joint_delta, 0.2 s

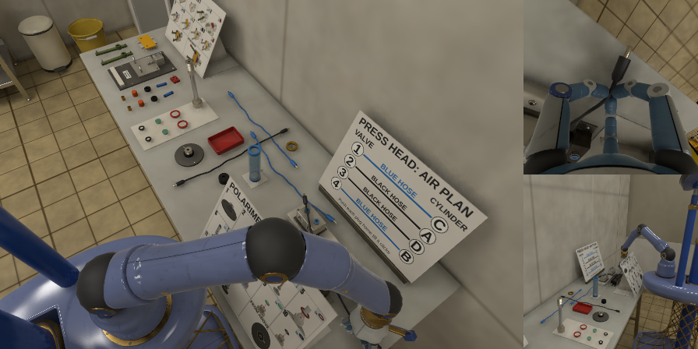R joints 30 57 -2 84 -6 36 146, 518 -300 26, 0 -10 -99, -99 -13 1, 5, tips 0 -11 132, 9 5 132, -9 5 131. Torso joints 593. Base. Camera 202 -321 982, 30 51 -81, 86 -50 0

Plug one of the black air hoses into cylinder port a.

R499478499505503519496495t500509495i487492490m511494492 B500500500
